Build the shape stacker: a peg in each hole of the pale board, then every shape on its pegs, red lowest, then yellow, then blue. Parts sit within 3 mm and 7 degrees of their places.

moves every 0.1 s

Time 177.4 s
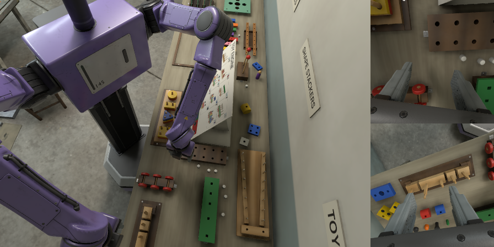C560 R449678256500600500529500596056e392577299 L496712333501600505593501463066e520604389

L564506470502500499500e508530496
L566503474502500498500e506529496
L568500478502500498500
L569497485502499498500
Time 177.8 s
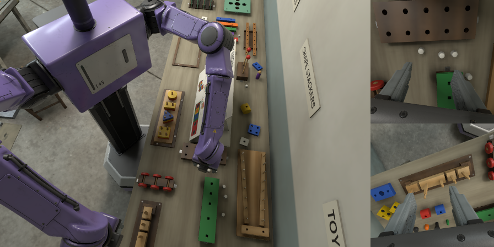C560 R449678256500600500529500596056e392577299 L523714321503600508593501464066e522615388

L570494493502500498500
L569491504502500498500
L568490515503500498500
L563490528e515507516
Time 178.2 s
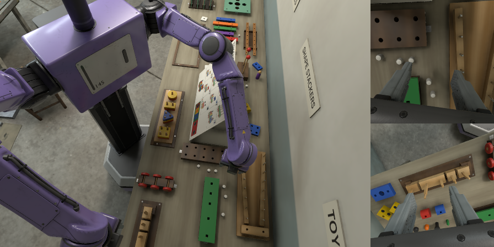C560 R449678256500600500529500596056e392577299 L549712322504599512593501464066e524623389

L558492540503500498500e520501525
L550495550
L543497556502500499500
L536501561502499499500
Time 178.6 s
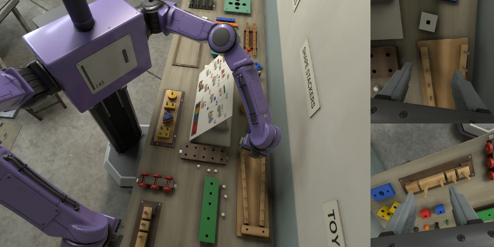C560 R449678256500600500529500596056e392577299 L568710339506599515593500464066e532621400

L532504563
L528510564502500499500e518493546
L524516563e515498544
L519525556e511505536
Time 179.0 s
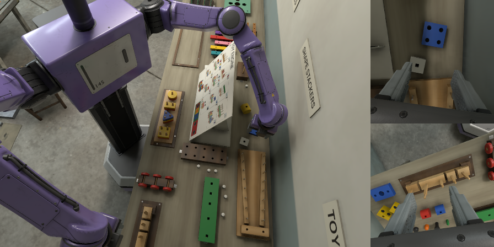C560 R449677256500600500529500596056e392577299 L579713363507598517593500464066e539618417

L514531546501499500500e508512524
L508532529e504515512
L504528514e502517502
L501517504e500509496
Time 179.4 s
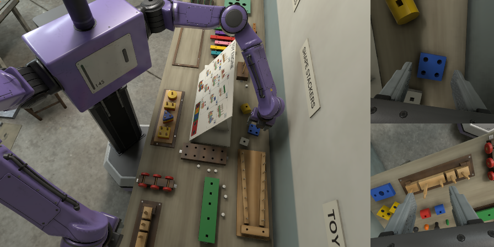C560 R449677256500600500529500596056e392577299 L583724376506598517594500465066e541623423

L500507501e500504498
hold
hold
L500500500
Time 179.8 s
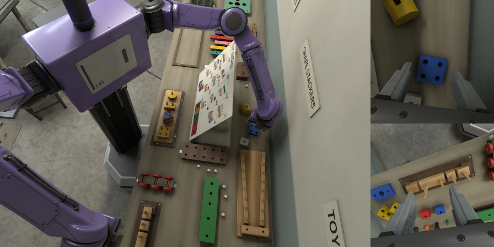C560 R449678256500600500529500596056e392577299 L583726376506598518594500465066e541624423

L500501499
L500505500
L500509501
L500514502
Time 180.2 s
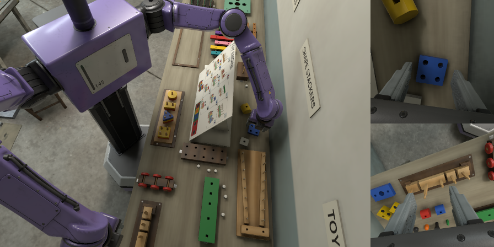C560 R449678256500600500529500596056e393577299 L583728376506598518594500465066e541625422

L500517501
L500516500
L500512500
L500507500
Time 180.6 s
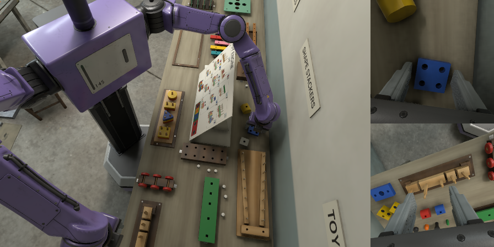C560 R449678256500600500529500596056e393577299 L583733376506598518594500465066e541628420

hold
hold
hold
L500499500500500500475
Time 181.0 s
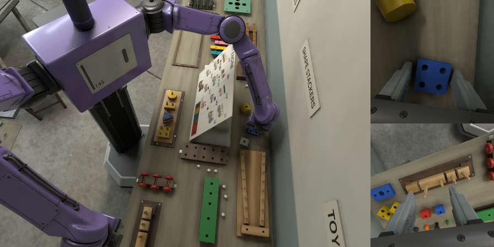C560 R449678256500600500529500596056e393577299 L583734376506598518594500465066e540629420

hold
hold
hold
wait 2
L497483494
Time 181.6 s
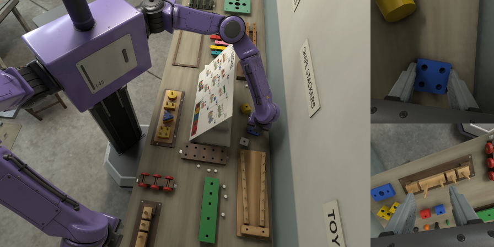C560 R449678256500600500529500596056e392577299 L583734376506598518594500465051e540629420

L493465487
L486451472e498472497
L479450461501499500500e494475488
L474453451e491480478
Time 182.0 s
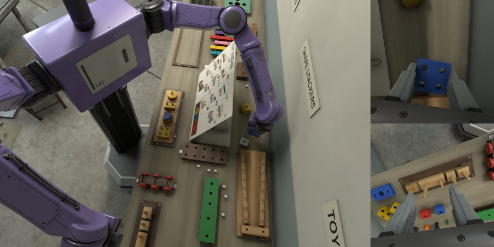C560 R449677256500600500529500596056e392577299 L578717365507598518594500466051e540620419

L471457447
L468461445500499500500
L465464445
L460466447500498500500
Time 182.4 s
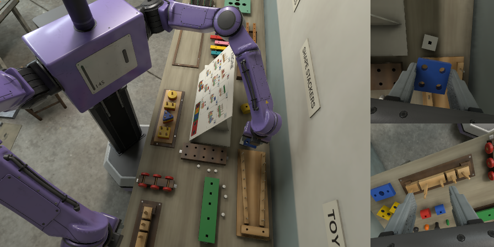C560 R449678256500600500529500596056e392577299 L568704347507598518594500466051e535613407

L455469451500498500500e480489468
L447472459500497500500e481486476
L440477471500496500500
L434487491500496501500
